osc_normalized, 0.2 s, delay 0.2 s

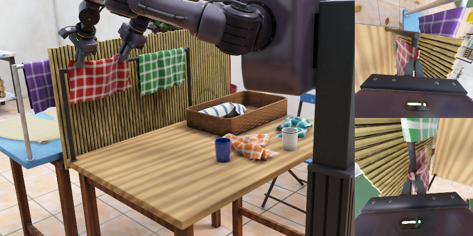R 737 4 360, 54 19 -82, -84 12 -53, 12. L 761 190 362, 54 -7 -84, 83 -11 54, 4. Camera -448 1068 583, 62 -72 -29, -77 -64 -5

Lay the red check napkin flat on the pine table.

[-0.005, 0.004, 0.009, -0.005, -0.009, 0.001, 0.86, -0.001, 0.000, 0.006, 0.000, 0.000, 0.000, 0.91]
